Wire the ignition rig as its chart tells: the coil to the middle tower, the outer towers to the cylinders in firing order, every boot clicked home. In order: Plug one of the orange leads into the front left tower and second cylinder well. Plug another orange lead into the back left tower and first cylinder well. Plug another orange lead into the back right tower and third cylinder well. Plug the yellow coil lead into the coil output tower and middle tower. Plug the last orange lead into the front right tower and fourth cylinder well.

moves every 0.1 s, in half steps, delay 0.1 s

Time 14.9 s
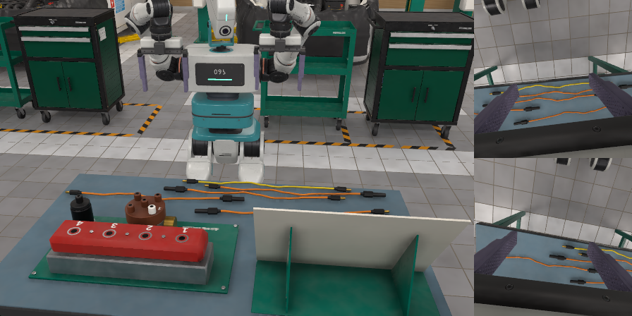C527 R437619601500600500600500494128e406571667 L531615595500600500600500494128e561573659

hold
R500496500 L500496500
R500488500e500488500 L500488500e500488500
R500476500e500474500 L500476500e500474500
R500464500e500464500 L500464500e500464500
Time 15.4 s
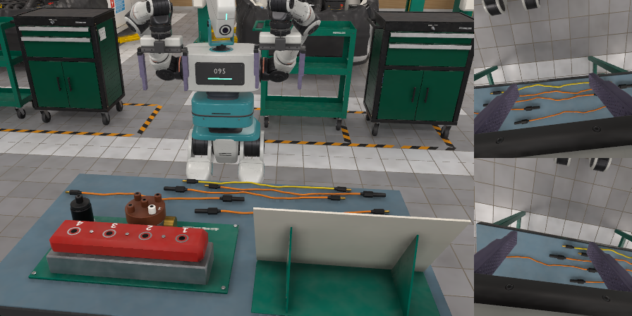C527 R437618601500600500600500494128e406571666 L531614595500600500600500494128e560572659

R500454500e503460500 L500454500e497460500
R500448500e504458498 L500450500e494458498
R500454500e501458498 L500454500e498458499
R500458500e500458500 L500456500e500458500
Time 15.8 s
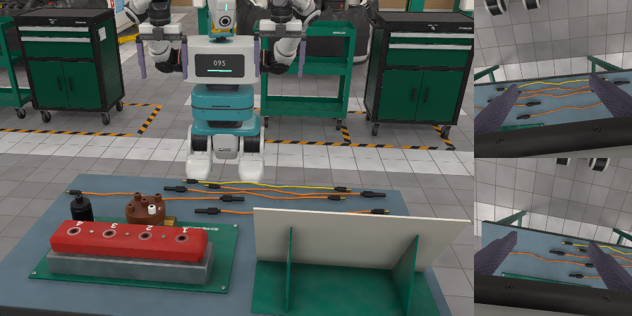C527 R437606601500600500600500494128e406562666 L531603595500600500600500494128e560563659

R500458500e500458500 L500458500e500458500
R500458500e500458500 L500458500e500458500
R500460500e500458500 L500458500e500458500
R500460500e500458500 L500458500e500458500
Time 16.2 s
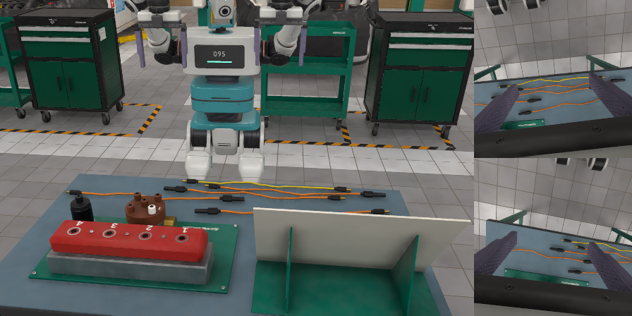C527 R437597601500600500600500494128e406553666 L531594595500600500600500494128e560554659

R500458500e500458500 L500460500e500458500
R500460500e500458500 L500462500e502458501
R500460500e500458500 L500460500e502458501
R500460500e500458500 L500458500e500458500
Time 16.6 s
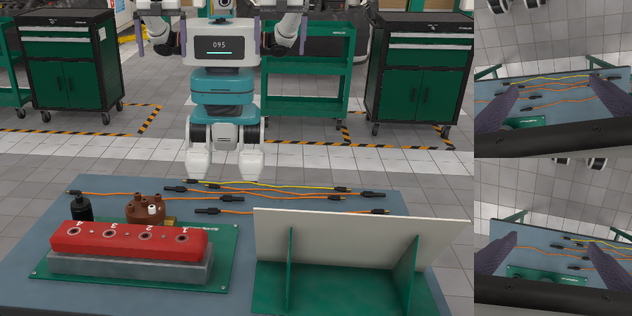C527 R437588601500600500600500494128e406544666 L531585595500600500600500494128e560545659

R500458500e500460500 L500458500e500460500
R500460500e500460500 L500460500e500460500
R500464500e497460500 L500466500e503460500
R500474500e493460502 L500474500e509460502
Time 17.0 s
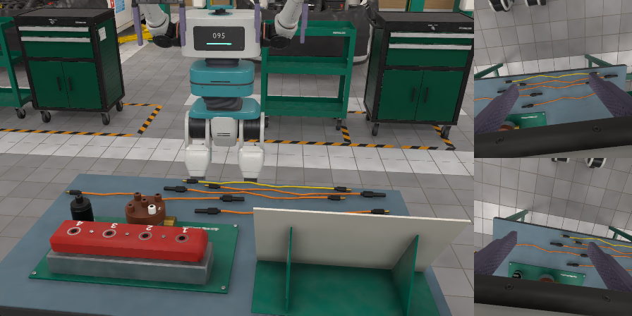C527 R437579601500600500600500494128e407535666 L531576595500600500600500494128e560536659

R500486500e494474501 L501484498e507474501
hold
L500500500
hold
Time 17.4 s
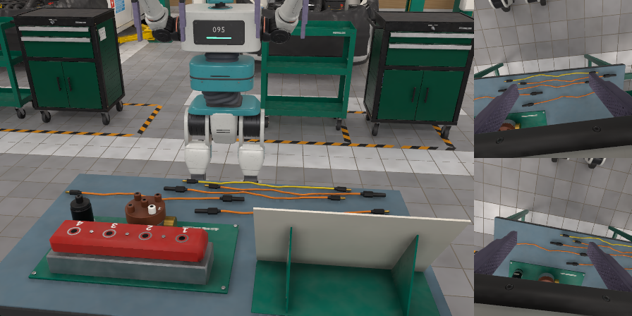C527 R437577601500600500600500494128e405529666 L531573595500600500600500494128e561530659

hold
hold
R500498500 B506500496
B516500489
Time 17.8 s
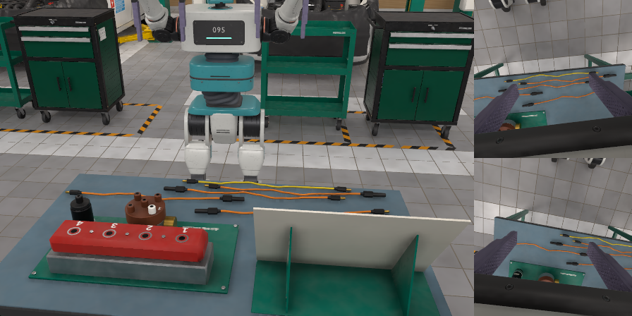C527 R437577601500600500600500494128e405529667 L531573595500600500600500494128e561531659

B528499480
B540499471
L497502495 B550499465
R497502497 B557498460
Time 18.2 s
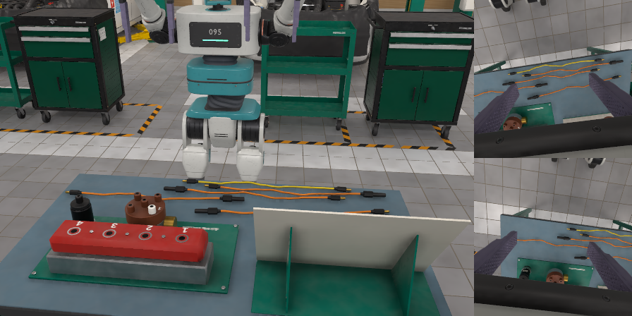C527 R427576591500600499599500487128e401529660 L521573578500600500599500487128e556530644

B561497456
B563497454
R497500500 B564498454
B561498456
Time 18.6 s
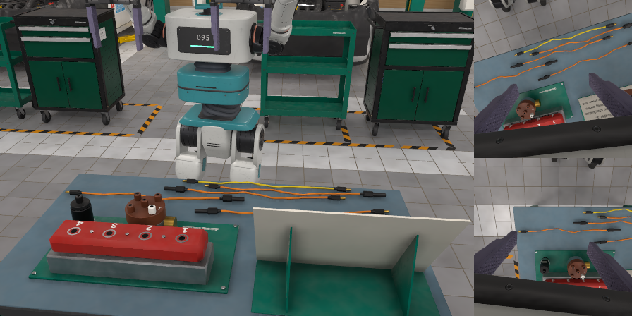C527 R406577572500600500596500474128e390529645 L497573547500600500596500474128e541531609

L500500500 B556498460
B549498465
B540498471
B529499479
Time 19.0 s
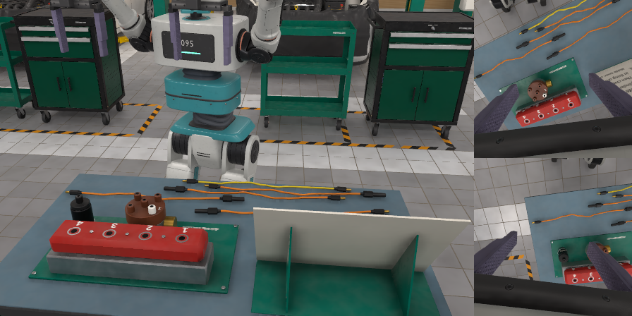C527 R386577558500600500593500462128e378529632 L473573522500600500593500463128e524531577

R503498503 B517500488
L506498505 B506500497
B500500509
L503496503 B499500522
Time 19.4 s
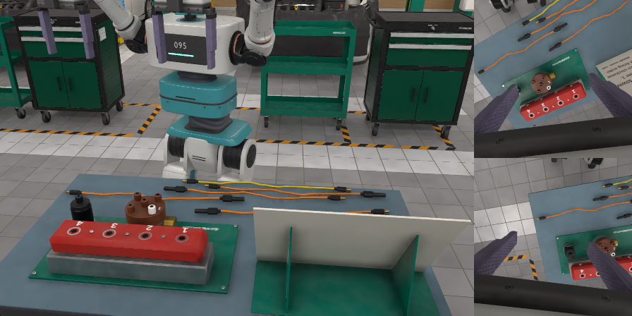C527 R381577555500600500592500460128e374529627 L467574516500600500592500460128e517531567

R501500498 B500500535
R504500495 L503502497 B500500547
B501500557
B501500565
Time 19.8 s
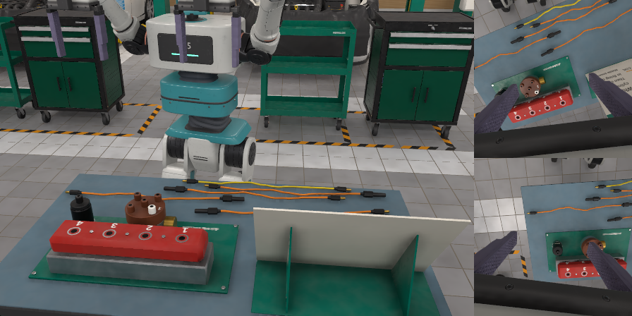C527 R393577546500600500596500471128e377529619 L484573518500600500596500471128e526531573

L503500500 B500500570
B500500573
B500500574
R501500498 B500500573
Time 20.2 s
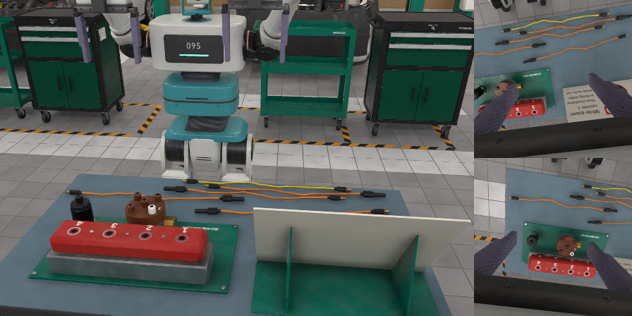C527 R419576533500600500600500492128e387529601 L513573525500600500600500492128e542531588

B500500569
R500500500 B500500562
B500500553
R497500500 L497498500 B500500542
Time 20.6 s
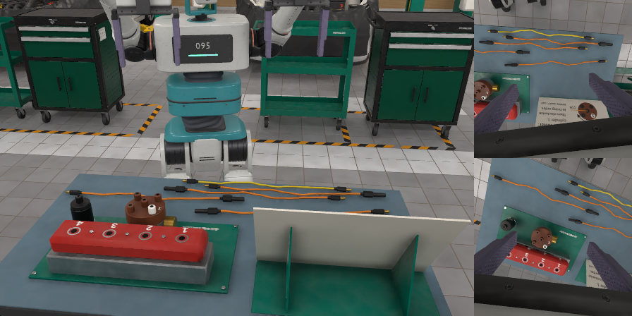C527 R444577526500600500599500512128e400529586 L538573538500600500599500513128e554531605

B500500529
R497500500 B500500516
R496500499 L497500497
hold
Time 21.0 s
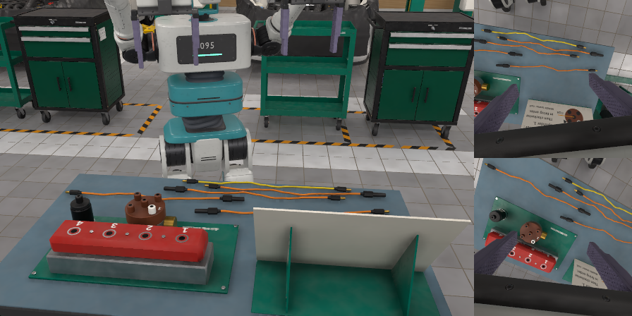C527 R454577525500600500598500520128e407529580 L547573544500600500598500520128e558531614

hold
hold
hold
R500502500497510500460e491500498 L502502501498494499460
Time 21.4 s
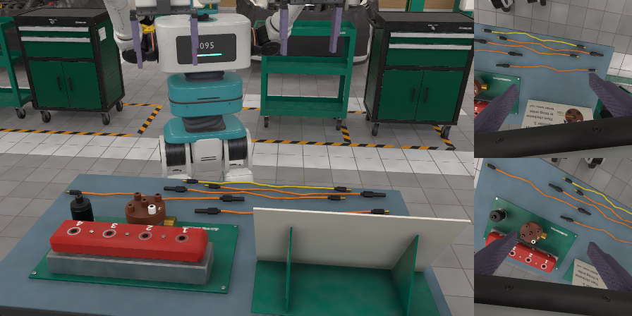C527 R454577525500600500598500520128e406529580 L546573544500600500598500520128e558531614

R501506498494520501460 L503504500497490500460e512502504
R504512501491526498460 L507508501496486499460
R510518500491528498460e482496509 L513516500496482499460e525508510
R510526500490532500460e483502499 L519522502496480499460e532514511
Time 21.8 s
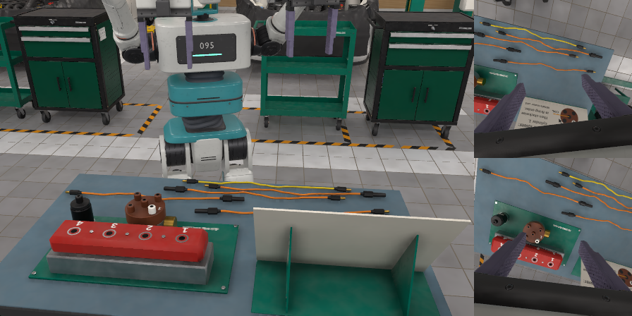C527 R454579525500600495600500504088e404528581 L548575544501600498596500528092e560531615

R514538498489534501460e487504497 L524530502496480499460e538518513
R517546498489536501460e489506494 L530536501494480498460
R518550499489536501460e498506493 L533540504494480498463
R518556499489534501460e505506494 L533544504494480498500
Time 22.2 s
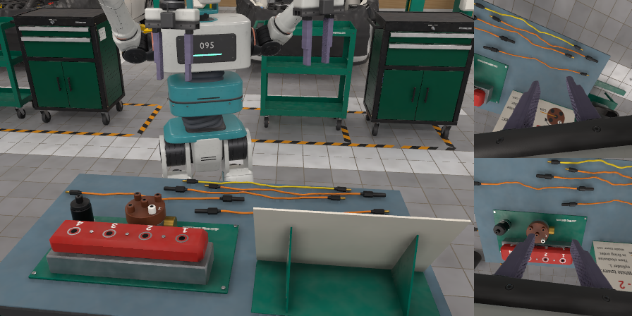C527 R457587525497599487598500478054e401529581 L553582544503600494590500543048e567534618

R520560501490534502473e512510489 L536546503495482496500e538526513
R520562501489536504500e522508489 L537550502497482497500
R521564499489536504500 L538552500497480497500e538530510
R520566501491534505500e534514484 L539554503495480496500e538534510
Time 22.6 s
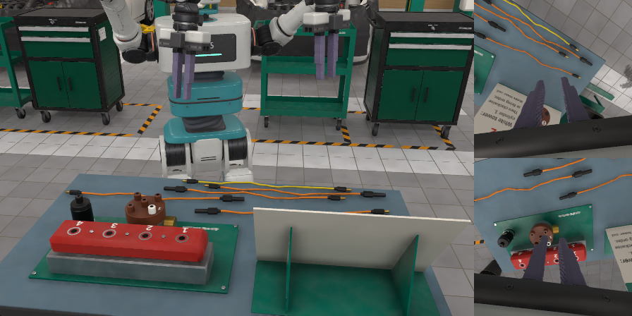C527 R462601525490598481588500453020e404531579 L561592544506599491583500556030e575538621

R519570502491534505500e540522479 L537556504495480496500e536532513
R520572503492536507500e549520483 L539560503497480497500e535538510
R520572503492536507500e553526481 L539562503495480496500e534540509
R522576508492536507500e551538475 L542568503495480496500e534544509
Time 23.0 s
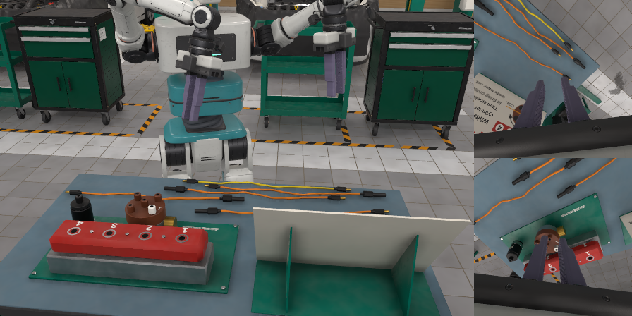C527 R466616525479595479573501431020e414534575 L569605545510599489574500568030e583546624

R522580510492536507500e554542474 L542570503495478496500e529544508
R523582513495536506500e553552473 L543574504497478495500e527540509
R523582519496536505500e553554476 L545580505497478495500e526546506
R526584526497536503500e547560476 L546586504497476495500e525546504
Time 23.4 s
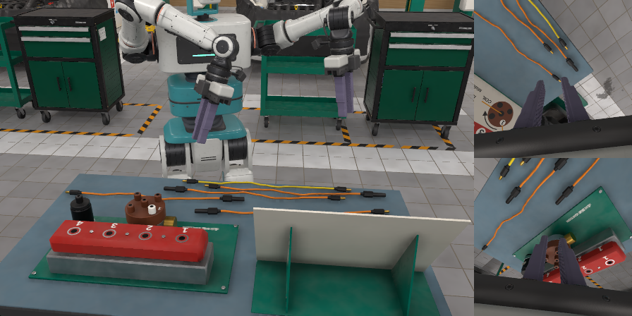C527 R471634528469593482551501414020e426544569 L579621546515598488561500579030e590555625

R528584533499536502500e540566476 L546590504497476495500e519542502
R527584540500534500500e530572475 L547594502495476493500e517548501
R526580547498532499500e527562483 L546596504495476493500e515548497
R525574556500532497500e518554487 L543596504497476495500e511542493
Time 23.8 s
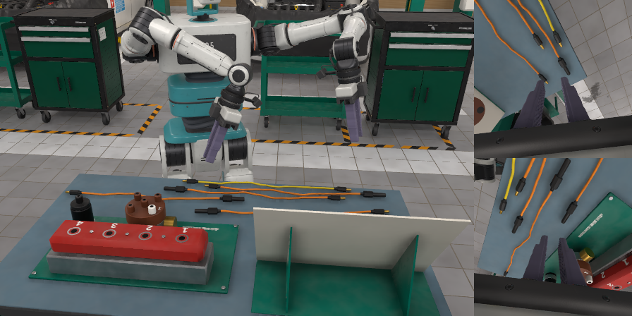C527 R477652536463593491526501404020e435558564 L589641546522597489546500589030e594565626

R525570564499532494500e513550487 L542596503497476495500e508546491
R524568568501530493500 L540598501498476493500e504548485
R524564568501528493500 L537596502498476493500e498538480
R521558560501528496500e508546493 L530588504498478493500
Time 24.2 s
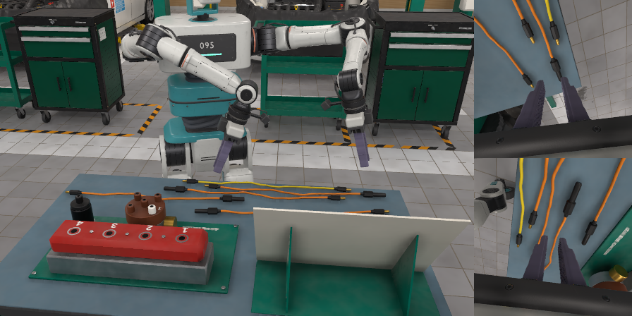C527 R482667550465594499503500400020e439569562 L598663547528596492528499596030e596575623

R515554551500528497500e503548493 L524576502498478493500
R508546532500524500500e508540496 L516560500498480493500e492534481
R505536517502520501500e507536498 L507544501497484495500e496534486
R502520507e501524498 L504524501e501520493
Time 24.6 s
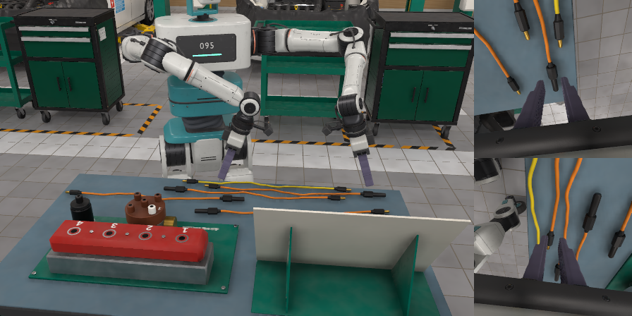C527 R485678559467594505484500401020e441579561 L603678548533594496513499599030e594582617

R500506503e501508498 L498508499500498500500
R500500500500500500500e498504499 L498500499500500500500
Re500502500
hold
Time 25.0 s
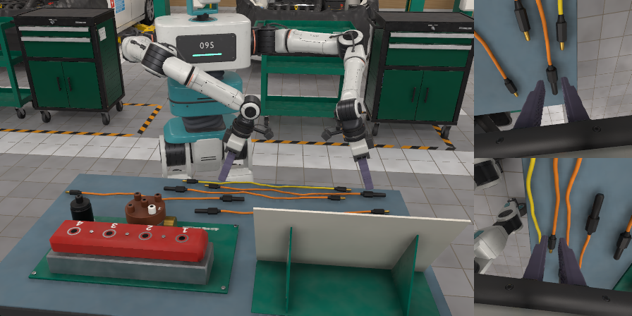C527 R485680560467594507481500402020e441582561 L603680547534594497510500599030e594585616

L500498500
R499500502
R490504502 L500506500
R479508504 L503512500
